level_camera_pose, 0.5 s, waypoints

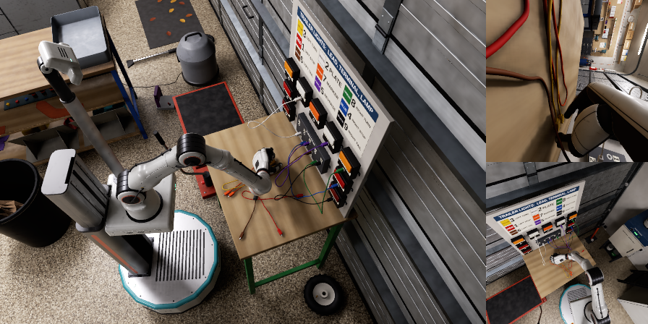R 82 1541 968, 66 56 49, -60 0 80, 22, tips 21 36 176, 22 98 178, 9 62 105, -14 57 94, -30 55 85. Base. Camera 1564, -5 85 53, 100 5 0
R520885492566556549440500580022t500500500i500500500m500500500r500500500l500500500 B500500500

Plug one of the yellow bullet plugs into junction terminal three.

R518880484567556549440500580022t500499500m500500499
